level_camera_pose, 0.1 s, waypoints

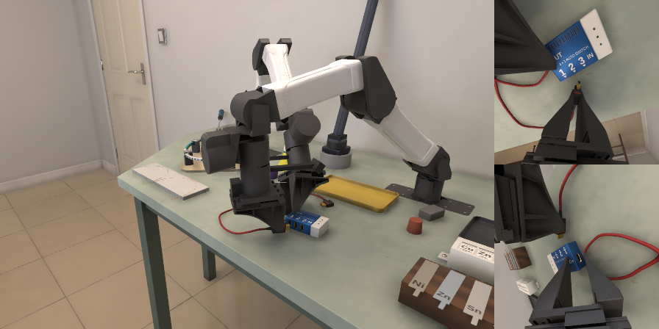R 92 339 627, 8 78 -62, -46 58 67, 28. L 62 343 566, 5 100 2, 17 1 -99, 10. Camera 367, 0 35 94, 100 1 0
R523585407508578438454558567028 L515586391505600502517501401010

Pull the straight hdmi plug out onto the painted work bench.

R523585407508579439455558568027 L515588392507600502519501402005
